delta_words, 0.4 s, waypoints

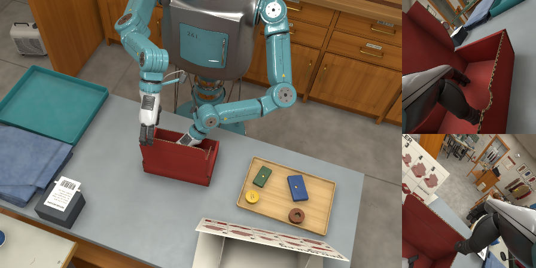R -115 1006 704, 0 100 0, -22 0 -97, 61, tips 15 8 124, 21 85 126, 4 84 126. L -35 1320 803, -1 100 -2, 79 2 61, 84, tips 15 3 124, 21 -96 126, 4 -96 125. Base. Camera 1337, 3 82 57, 100 -3 0

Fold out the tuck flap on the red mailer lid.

R down 64 tipaway 3 cw 1 tipright 1 close 12t500507500i500494500m500494500 L right 2 down 18 tipnear 1 tipleft 2 close 15t503485502i500500500m500500500 B500500500
